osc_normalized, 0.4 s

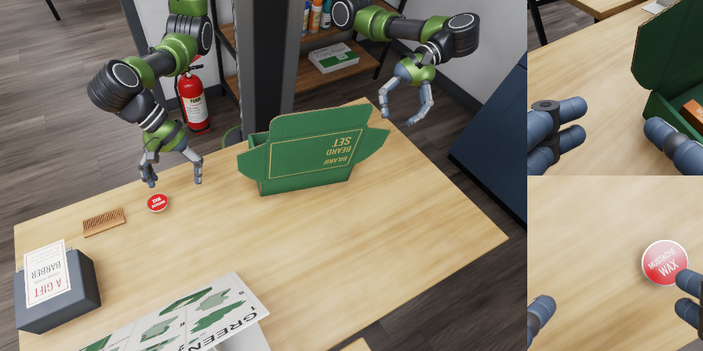R 567 -330 927, 27 -4 -96, -15 -99 -1, 88, tips 0 -53 145, 12 52 147, -12 52 147. L 514 213 1001, 72 -45 -53, -53 -85 0, 42, tips 0 30 145, 12 -29 147, -12 -29 147. Base. Camera 991 -194 1517, -56 10 -82, 15 99 1

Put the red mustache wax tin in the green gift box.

[0.057, -0.224, -0.048, -0.001, -0.010, -0.040, -0.40, 0.000, 0.000, 0.000, 0.000, 0.000, 0.000, 0.000, 0.000, 0.000, 0.000, -0.003, 0.001, 0.000, 0.000, 0.000, 0.33, 0.000, 0.000, 0.000, 0.000, 0.000, 0.000, 0.000, 0.000, 0.000, 0.000, 0.000, 0.000]
